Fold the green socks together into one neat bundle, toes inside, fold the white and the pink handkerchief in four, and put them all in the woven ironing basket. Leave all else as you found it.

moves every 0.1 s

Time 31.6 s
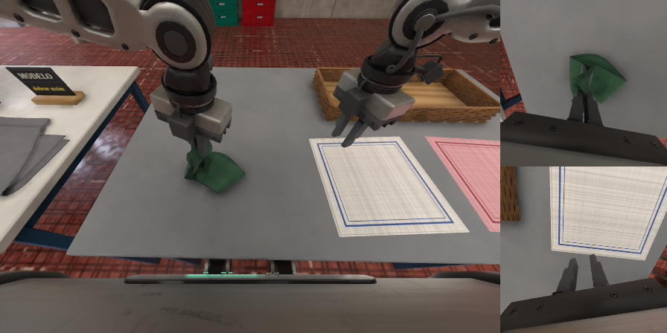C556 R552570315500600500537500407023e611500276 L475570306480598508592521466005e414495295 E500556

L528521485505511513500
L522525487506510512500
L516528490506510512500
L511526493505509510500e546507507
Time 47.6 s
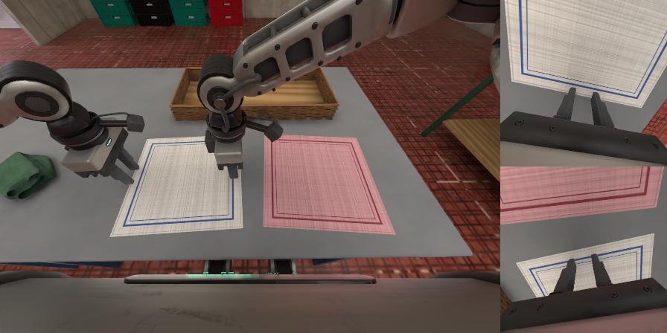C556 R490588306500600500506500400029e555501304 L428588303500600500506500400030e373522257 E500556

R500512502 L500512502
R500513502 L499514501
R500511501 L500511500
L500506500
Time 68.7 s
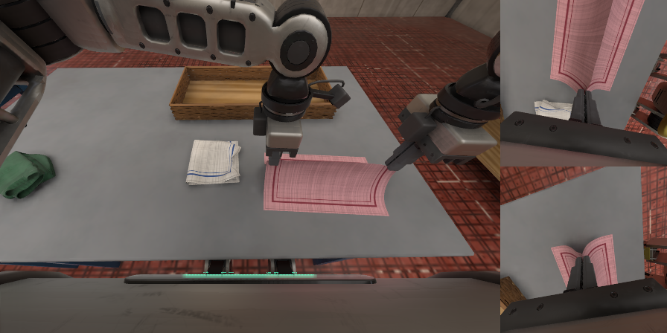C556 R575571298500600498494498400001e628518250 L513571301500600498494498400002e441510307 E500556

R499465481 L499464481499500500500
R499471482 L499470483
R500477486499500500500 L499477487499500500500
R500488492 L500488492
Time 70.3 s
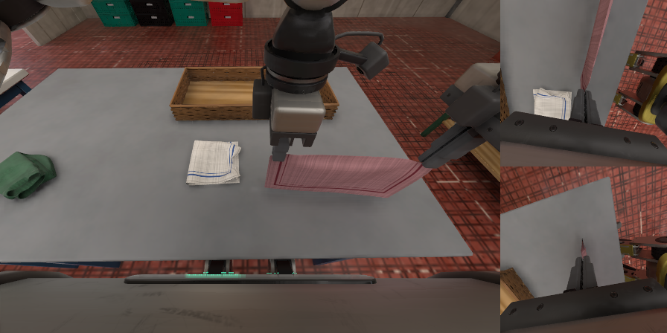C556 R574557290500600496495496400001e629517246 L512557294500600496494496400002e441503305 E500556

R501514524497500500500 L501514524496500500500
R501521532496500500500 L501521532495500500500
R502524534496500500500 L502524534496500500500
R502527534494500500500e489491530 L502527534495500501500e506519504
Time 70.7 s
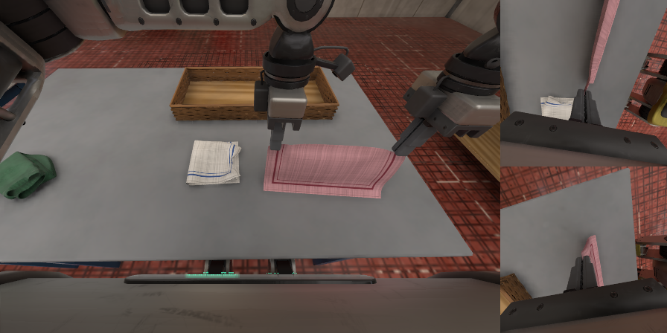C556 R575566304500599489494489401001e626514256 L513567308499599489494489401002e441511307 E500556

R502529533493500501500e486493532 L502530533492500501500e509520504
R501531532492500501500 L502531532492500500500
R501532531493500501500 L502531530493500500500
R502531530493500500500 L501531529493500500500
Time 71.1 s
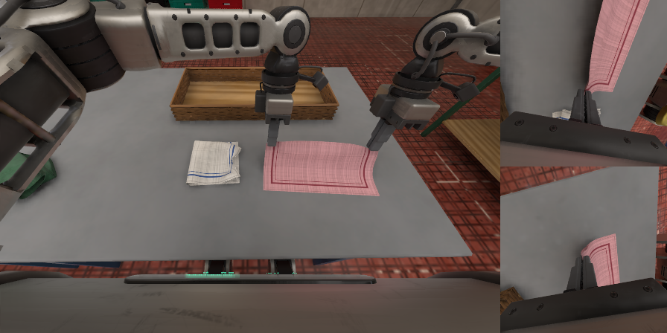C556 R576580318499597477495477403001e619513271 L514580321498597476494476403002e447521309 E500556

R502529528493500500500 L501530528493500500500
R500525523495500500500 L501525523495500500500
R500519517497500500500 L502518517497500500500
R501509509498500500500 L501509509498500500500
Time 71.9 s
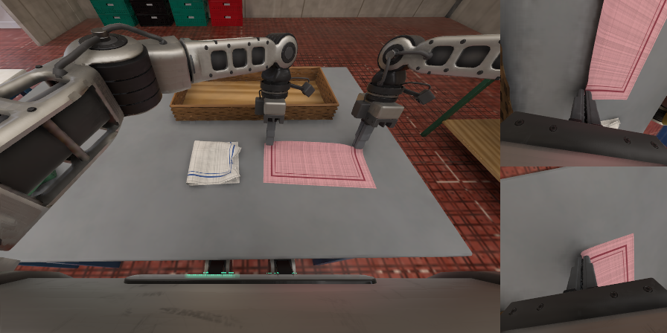C556 R576590327499595469495469405001e611517283 L515590331498595469494469405002e456530308 E500556

R500499501500500501527 L500498501500499501527
R500491503500498501500 L500489504500498501500
R500483505501495501500 L498479505501496501500
R500480505503484502500e499489498 L488474501502489501500e479482503
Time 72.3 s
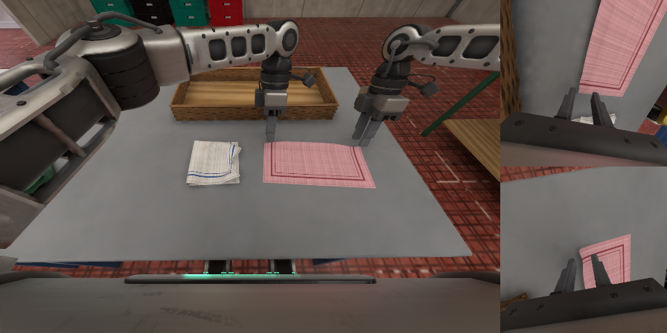C556 R576585329499596471501471404028e610516283 L514584332499595470500470405029e456528308 E500556

R501482501505472504500 L475476497503481503500e462481503
R501487495506466505500 L458484494503477504500e446484500
R501493490506464506500 L446492492503476503500e433489494
R500501486506463506500 L440496491503475503500e432492488
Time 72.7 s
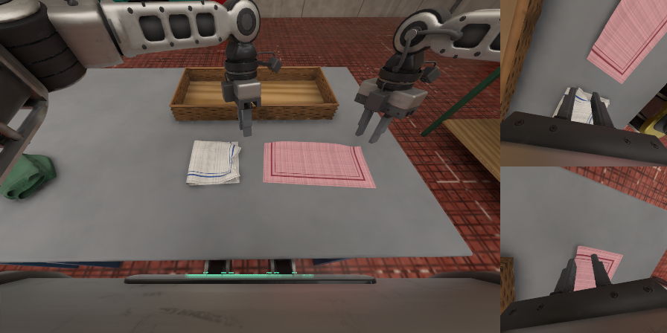C556 R577581326504598480551481416028e613513279 L494578330504597476534476409029e433521308 E500556

R500506483507463506500 L440496491504475504500e437491482
R500510481507463506500 L441497492504475505500e442493477
R499510480506463506500 L440497492503475504500e446492472
R499509481506463506500 L440497492503475504500
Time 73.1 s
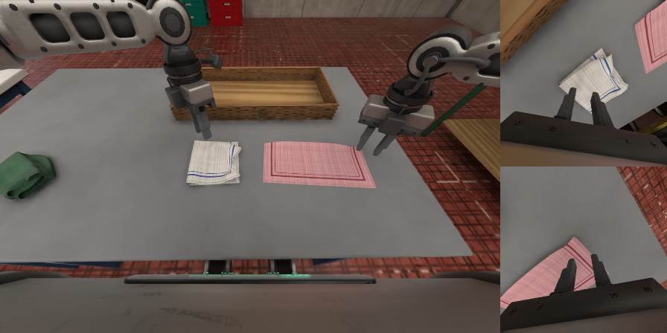C556 R577584317503600493590494456028e621516269 L468576326506598484567484428029e407517298 E500556

R499508482506466506500 L440496492503475504500
R499507484504472505500 L440496492503476504500
R499506488503479503500 L440497492503476504500
R500503494502488502500 L439497492504475504500
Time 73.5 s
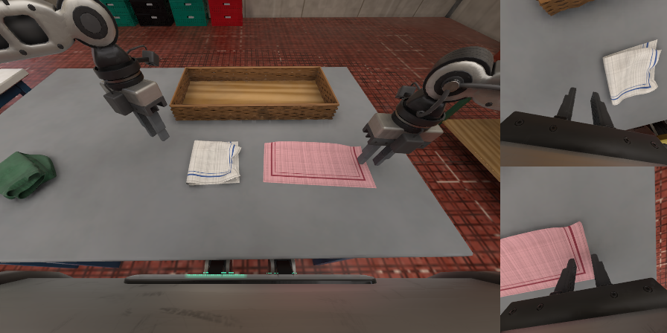C556 R576587311498600500600502493028e625520260 L441575323506599491590491457029e387517281 E500556

L439496492504475505500e471503457
L441496492503476504500e477503459
L445496493503478504500e481505461
L453497494503481504500
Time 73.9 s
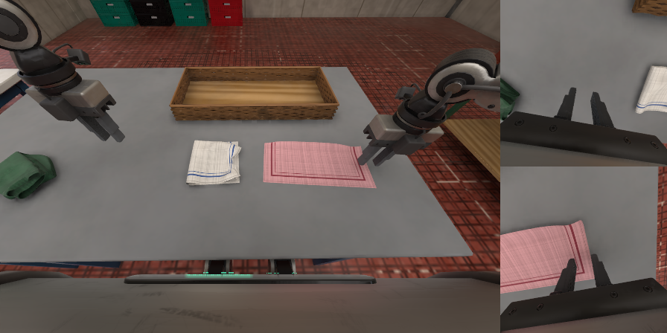C556 R576587311497600500600503494028e626520259 L416573319502600498600498491029e376519262 E500556

L463498495502485503500
L479499497501492502500
hold
L500500501500500500500
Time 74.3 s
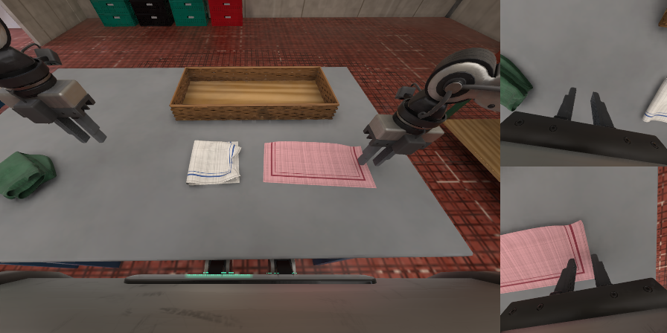C556 R576587311497600500600503494028e626520259 L409573318500600500600500501029e373521256 E500556

hold
R499501500500500500510 L501500500
R500506500
R500512499500500499500
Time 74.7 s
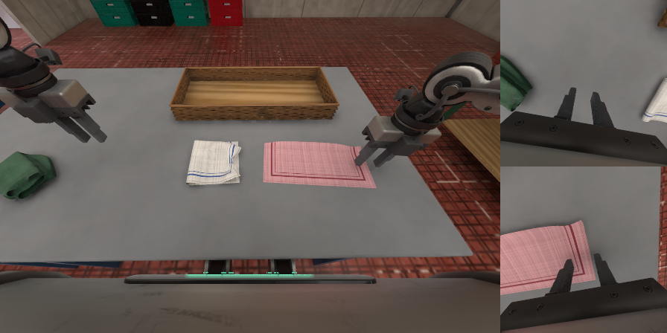C556 R576589311497600500600503494038e626521259 L409573318500600500600500501029e373521256 E500556

R500513499 L500500500
R500511500
R500507500
hold
hold
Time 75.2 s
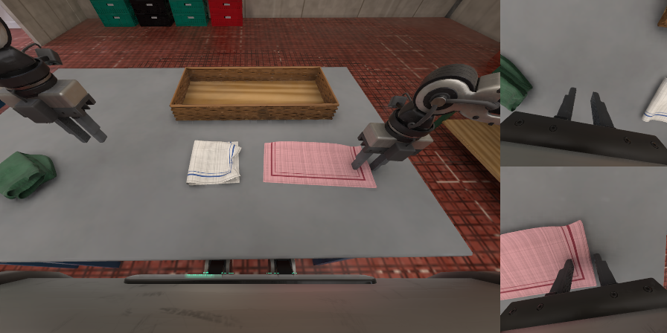C556 R576592311498600500600502494038e625522260 L409573318500600500600500501029e373521256 E500556

hold
hold
R498502500500500500492
R496502501
R495502501500500500492
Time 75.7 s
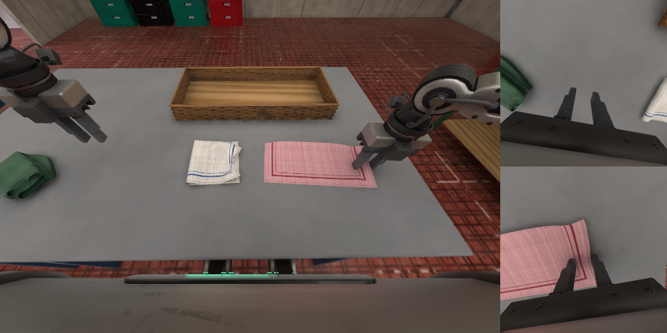C556 R575592311498600500600502494023e625521260 L409573318500600500600500501029e373521256 E500556

R495502500
R496503500500500501492
R495503500
R496502500500500501494
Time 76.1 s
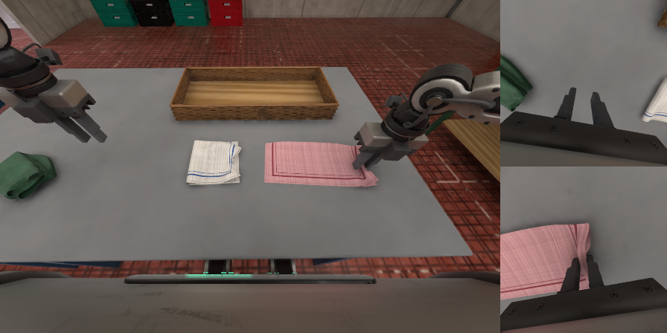C556 R573592312496600501600504494007e625521261 L409573318500600500600500501029e373521256 E500556

R495502500
R496503500500500502497
R496502500
R498502500499500501497
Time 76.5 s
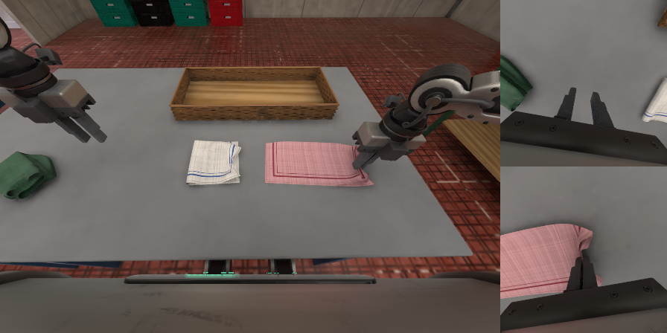C556 R572592312495600501600505494002e625521262 L409573318500600500600500501029e373521256 E500556

hold
hold
hold
R496491500500500497500e497492506
R491478500500500494500
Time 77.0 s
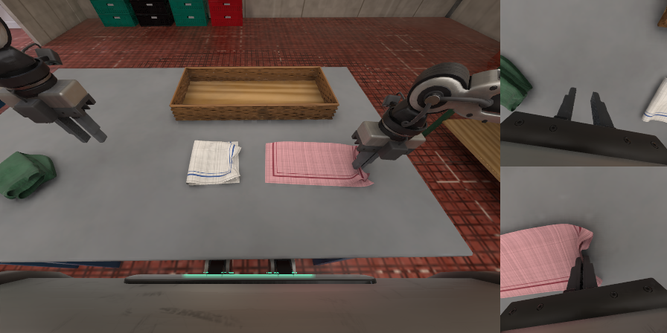C556 R571591312496600500600504494002e624520263 L409573318500600500600500501029e373521256 E500556

R485468501500500491500
R481466501500500490500
R479470501499500491500
R480477501499500492500
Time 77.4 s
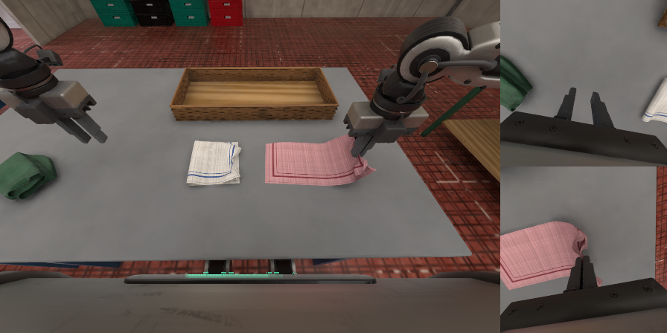C556 R564578312510600500599490494002e618513273 L409573318500600500600500501029e373521256 E500556

R487487501500500495500
hold
hold
hold
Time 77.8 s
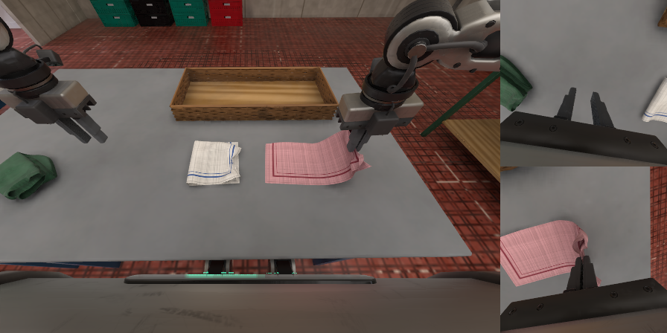C556 R560574312514599500599486494002e614510277 L409573318500600500600500501029e373521256 E500556

R500500500
hold
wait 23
R485495501499500496500e483488516
R469490502499500492500
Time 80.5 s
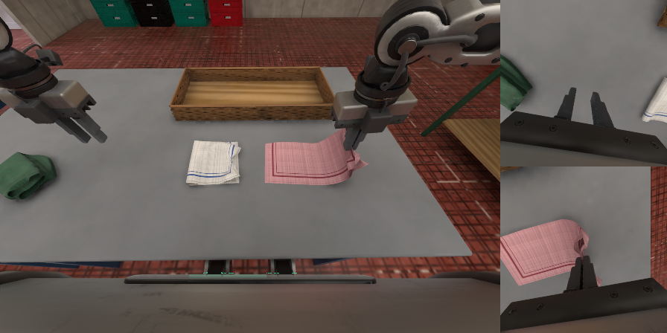C556 R555573313518598499598482494002e611508279 L409573318500600500600500501029e373521256 E500556

R460491502499500490500
R457495502499500490500
R456500502499500490500
R455506502500500489500e439494530
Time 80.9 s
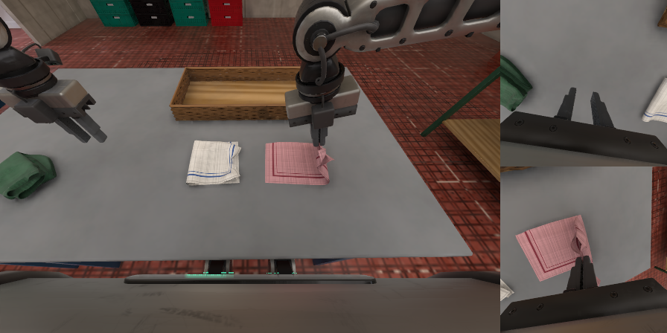C556 R537571314533594497594466495002e590502296 L409573318500600500600500501029e373521256 E500556

R457514502500500489500e437500525
R461520502500500489500
R467528502499500489500
R473532502499500489500
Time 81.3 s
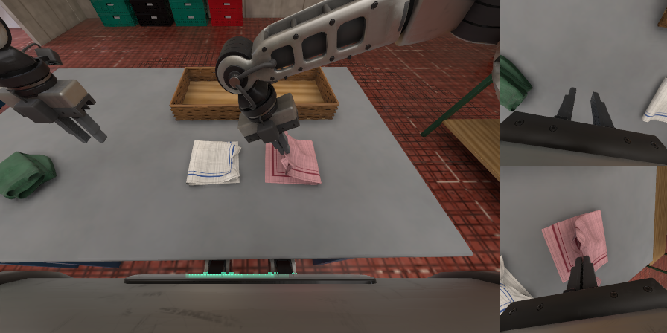C556 R521581315549587496587450495002e563506305 L409573318500600500600500501029e373521256 E500556

R482530501500500490500
R489523500500499493500
R495513500500499496500
hold
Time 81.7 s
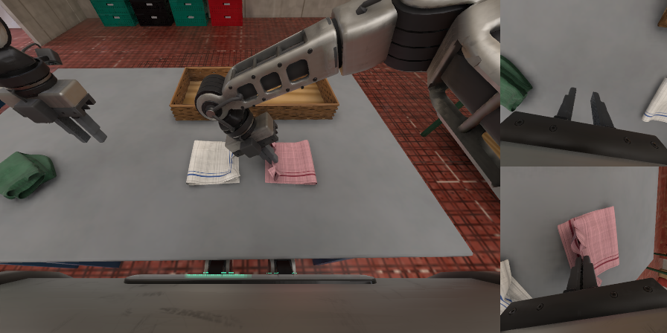C556 R516589315558582496581442495002e549513307 L409573318500600500600500501029e373521256 E500556

hold
hold
hold
R494493500500500500511
R488485500500500501500
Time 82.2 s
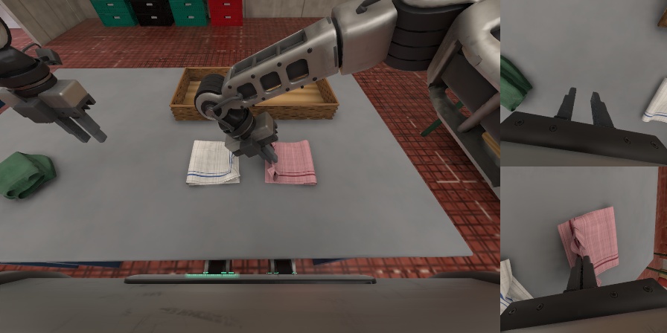C556 R516588315557582496582442495012e549513307 L409573318500600500600500501029e373521256 E500556

R487475501500500505500
R493470502501500509500
R512477506501500515500
R532490509501500520500
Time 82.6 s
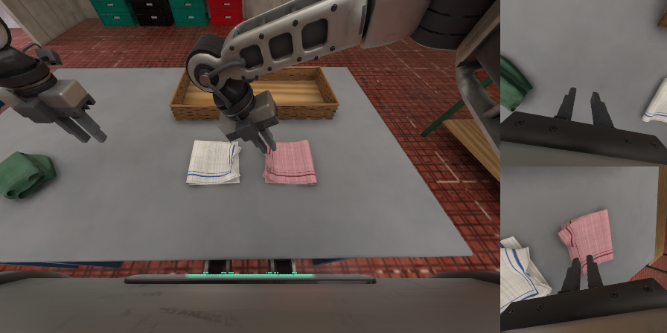C556 R514577316546589497589454495013e557506306 L409573318500600500600500501029e373521256 E500556

R543499512501501523500e582497486
R544504512501500523500e581505478
R541509511501500520500e571514474
R537513510501500517500e558516472
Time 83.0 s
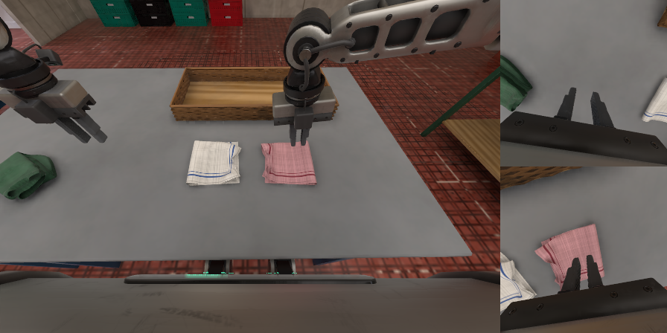C556 R533579321514599499599486494013e591509297 L409573318500600500600500501029e373521256 E500556

R529513508500500514500
R521512506500500511500
R511507503
hold
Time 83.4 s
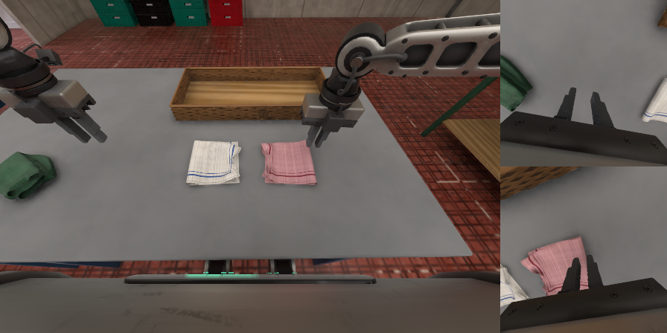C556 R542584324497600500600503494013e605514288 L409573318500600500600500501029e373521256 E500556

R500500500500501500500
hold
R500500500500500500500
R499501500500499500519
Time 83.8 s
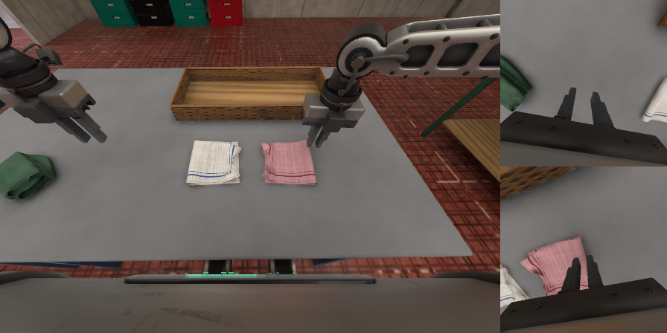C556 R542584324497600500600503494013e605514288 L409573318500600500600500501029e373521256 E500556

R498506501500498500500
R497512503500497500500
R496515504500496500500
R496515503500496500500
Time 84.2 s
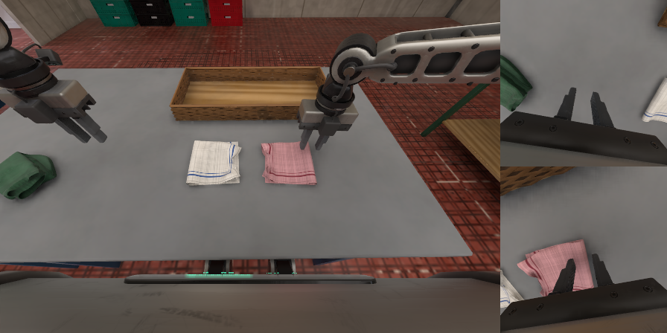C556 R541588325497600500600503498032e604516290 L409573318500600500600500501029e373521256 E500556

R498514501
R499513500
R500507500
R500503500
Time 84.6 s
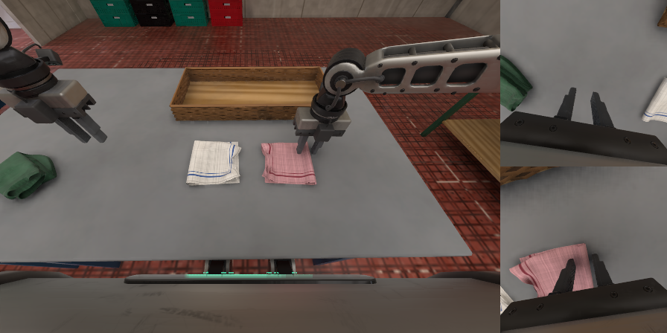C556 R540592325497600500600503500031e603518291 L409573318500600500600500501029e373521256 E500556

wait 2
R500503500500500499500
R499503500500500499492
R496503500500500500500
R495502500
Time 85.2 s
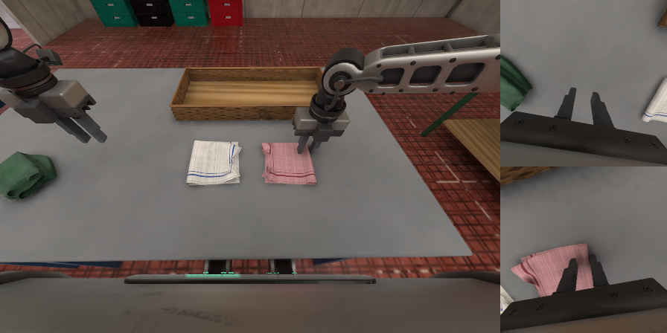C556 R540592325497600500600503500023e602518292 L409573318500600500600500501029e373521256 E500556

R496502500500500500492
R495503500500500501500
R496503500500500501493
R496502500500500501500
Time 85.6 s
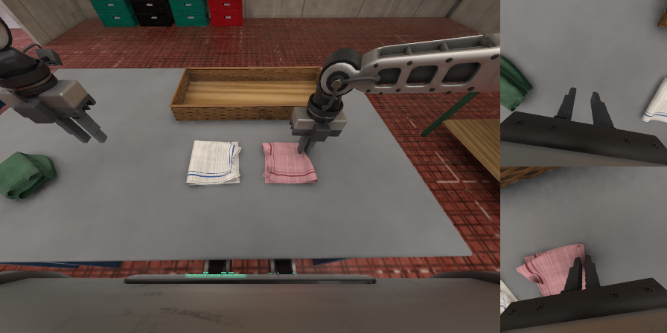C556 R538592325496600500600504500007e601519292 L409573318500600500600500501029e373521256 E500556

R497502500500500502497
R497503500
R498502499499500501497
hold
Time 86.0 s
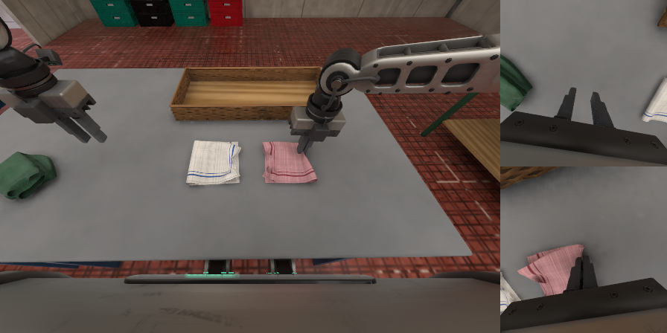C556 R537592325494600500600506500002e602519292 L409573318500600500600500501029e373521256 E500556

R500502500500500500500
hold
hold
R496491498
R492478497
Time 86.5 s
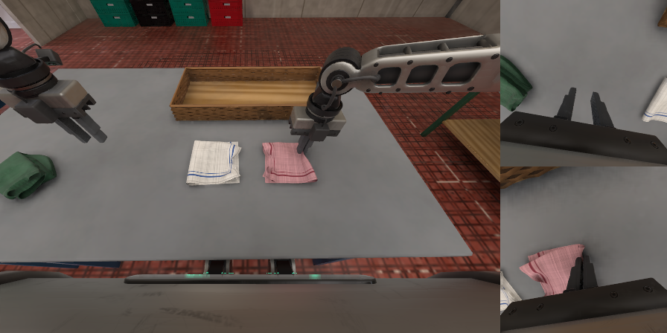C556 R536591325494600500600506500002e601518292 L409573318500600500600500501029e373521256 E500556

R488465497500500499500
R486458496e489477503
R485454496499501499500e488474502
R484453497499501499500
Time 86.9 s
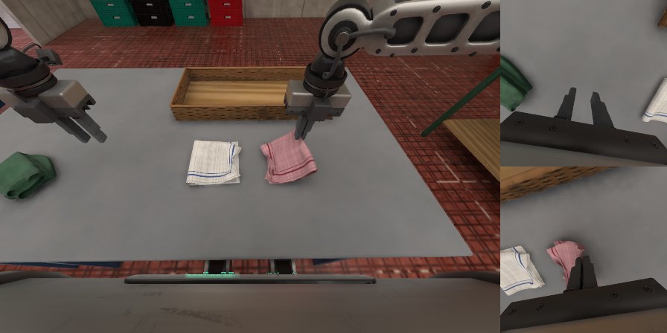C556 R530573323495600500600505500002e598509293 L409573318500600500600500501029e373521256 E500556

R484453502500500499500
R484454508501499499500
R484457517504497502500
R483461526507495504500
